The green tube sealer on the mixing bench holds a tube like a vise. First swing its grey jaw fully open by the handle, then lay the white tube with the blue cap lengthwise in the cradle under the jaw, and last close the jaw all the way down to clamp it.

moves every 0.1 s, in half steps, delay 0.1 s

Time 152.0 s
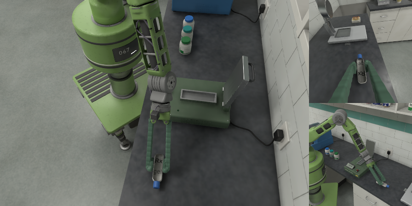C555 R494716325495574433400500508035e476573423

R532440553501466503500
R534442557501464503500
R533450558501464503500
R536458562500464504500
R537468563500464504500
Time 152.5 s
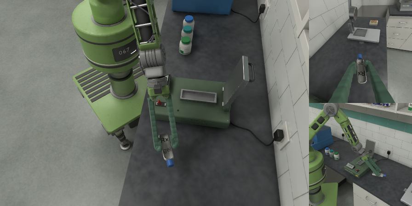C555 R503700341514574434403497475035e470556435

R539474564499464502500
R542482568499464502500
R542490571499464502500
R542496571502464501500
R542498571502462501500
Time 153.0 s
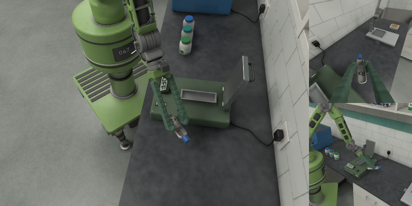C555 R514695360533574441417493444035e466547444

R541496570501462498500
R542496571501464498500
R541498570504464498500
R541500570504462498500
R539500569504462498500
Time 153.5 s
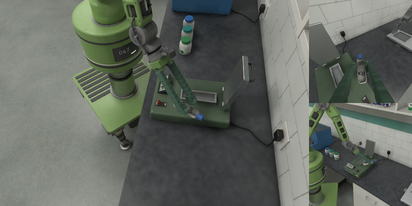C555 R526694379551574457441494420035e465544449

R540502567504462498500
R537508563504464498500
R533512558505466499500
R528514551505470499500
R523514541505474499500
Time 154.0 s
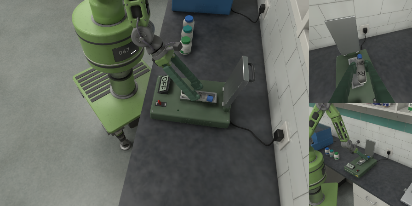C555 R535696396562575476468497405035e465545448

R515514530504480500500
R511510520504486500500
hold
R501500503500498500500
R500500500
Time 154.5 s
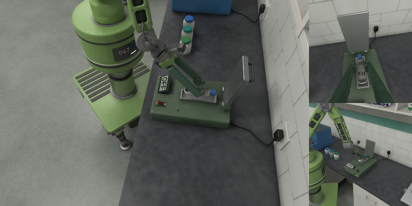C555 R539698403565575490484500401035e467547445

hold
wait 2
R497516501
R495530501500502500500
R496532500
R498528499
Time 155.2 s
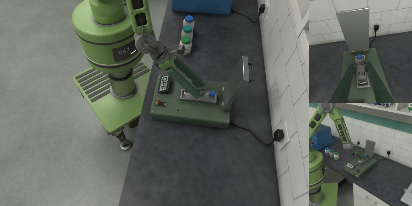C555 R538702403565575489483500401035e468549442

R500520500
R500516500500500500511
hold
hold
hold
